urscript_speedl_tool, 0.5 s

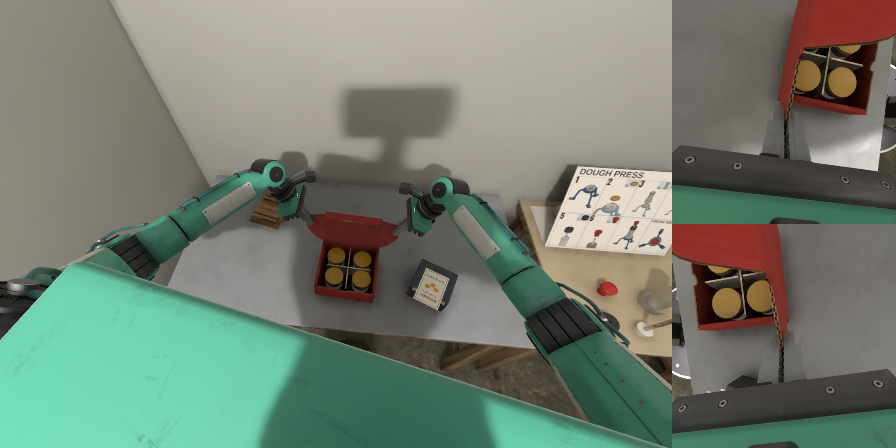R 184 732 475, -48 88 2, 10 3 99, 2. L -79 728 512, 47 88 -9, -12 -4 -99, 2. Base. Camera 917, 0 83 56, 100 0 0

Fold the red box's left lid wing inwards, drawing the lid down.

speedl(in_tool([0.001, -0.021, 0.002, -0.19, 0.00, 0.30]), a=5) # right
rq_move(246) # right
speedl(in_tool([0.001, 0.018, 0.001, 0.18, 0.01, -0.32]), a=5) # left
rq_move(246) # left
set_base([0.000, 0.000, 0.000])
